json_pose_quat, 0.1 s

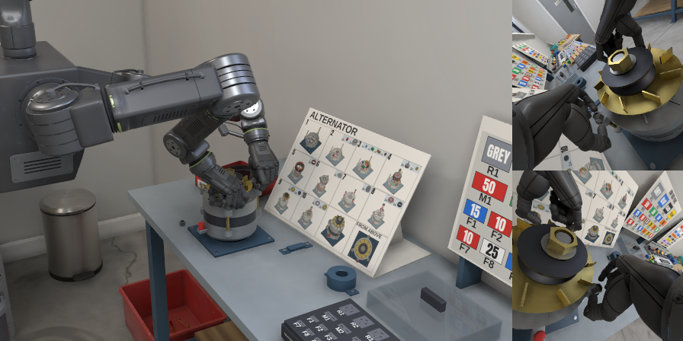R 458 -70 113, 2 5 -100, 75 -66 -1, 16, tips 15 20 90, 14 60 91, 6 37 58, -9 35 51, -18 33 46. L 575 0 113, -5 0 -100, 11 99 -1, 16, tips 13 -18 91, 14 -57 91, 6 -37 62, -8 -34 55, -18 -33 50. Base. Camera -137 -1307 795, 44 81 -39, 88 -48 0
{"right": {"position": [0.458, -0.070, 0.113], "rotation": [0.016, -0.911, -0.412, -0.020], "gripper": 0.016, "thumb": [0.015, 0.020, 0.090], "index": [0.014, 0.060, 0.091], "middle": [0.006, 0.037, 0.058], "ring": [-0.009, 0.035, 0.051], "little": [-0.018, 0.033, 0.046]}, "left": {"position": [0.575, 0.000, 0.113], "rotation": [0.027, -0.053, -0.998, 0.002], "gripper": 0.016, "thumb": [0.013, -0.018, 0.091], "index": [0.014, -0.057, 0.091], "middle": [0.006, -0.037, 0.062], "ring": [-0.008, -0.034, 0.055], "little": [-0.018, -0.033, 0.050]}, "base": [0.000, 0.000, 0.000]}

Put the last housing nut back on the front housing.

{"right": {"position": [0.456, -0.070, 0.114], "gripper": 0.014, "thumb": [0.014, 0.021, 0.091], "index": [0.014, 0.058, 0.092], "middle": [0.006, 0.037, 0.062], "ring": [-0.008, 0.034, 0.054], "little": [-0.018, 0.033, 0.047]}, "left": {"position": [0.573, -0.001, 0.114], "rotation": [0.026, -0.053, -0.998, 0.001], "gripper": 0.013, "thumb": [0.014, -0.021, 0.090], "middle": [0.006, -0.037, 0.061]}, "base": [0.000, 0.000, -0.001]}
